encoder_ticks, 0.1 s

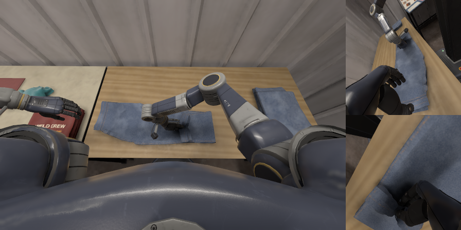R joints -17 64 -113 65 74 -94 1, 307 -44 873, 0 -95 -32, 0 32 -95, 2, tips 14 32 125, 23 48 125, 3 50 125, -13 47 122, -28 49 109. L joints 100 77 -88 77 113 -97 -101, 298 481 1043, 0 0 -100, -16 99 0, 55, tips 15 -12 125, 21 -81 125, 4 -82 125, -12 -82 121, -28 -84 109. Torso joints 699. Base. Head 0 66. Camera 92 3 1537, 41 0 -91, 0 -100 0
1857,2772,766,2786,2885,978,2062,2,14,32,125,23,48,125,3,50,125,-13,47,122,-28,49,109,3188,2925,1047,2926,3335,940,893,55,15,-12,125,21,-81,125,4,-82,125,-12,-82,121,-28,-84,109,699,0,0,2048,2049,2798

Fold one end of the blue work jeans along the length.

1854,2772,768,2781,2887,975,2062,0,17,53,118,20,38,120,5,45,122,-13,46,122,-28,49,109,3188,2925,1047,2926,3335,940,893,55,15,-11,125,21,-82,125,4,-82,125,-12,-82,122,-28,-84,109,699,0,0,2048,2049,2797
